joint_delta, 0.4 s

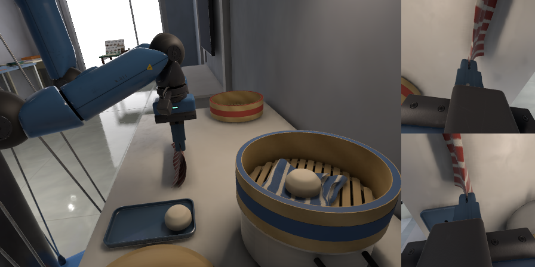R joints -31 12 97 0 -108 -64, 442 7 121, 0 1 -100, 100 9 0, 2. L joints 2 -3 114 0 -108 -87, 421 227 120, 6 0 -100, -99 -9 -6, 2. Torso joints 713. Base. Camera 512 -518 390, -3 91 -42, 100 -1 -9

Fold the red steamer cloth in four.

R532588295497613467499 L505606299500564495498 B500500500
